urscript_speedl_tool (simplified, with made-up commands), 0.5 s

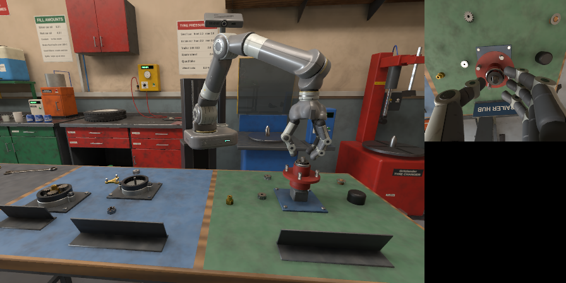R 319 216 658, 2 100 -1, 98 -2 -20, 43, tips 0 -32 176, 30 26 177, 0 34 179, -30 26 177. Base. Camera 1261, 0 26 96, 100 1 0

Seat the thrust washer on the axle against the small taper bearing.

speedl(in_tool([0.131, 0.158, -0.008, 0.00, 0.00, 0.00]), a=5)
rq_move(171)
set_thumb([0.000, -0.004, 0.000])
set_index([0.000, 0.009, 0.001])
set_middle([0.000, -0.003, -0.002])
set_ring([0.000, 0.009, 0.001])
set_base([0.000, 0.000, 0.000])
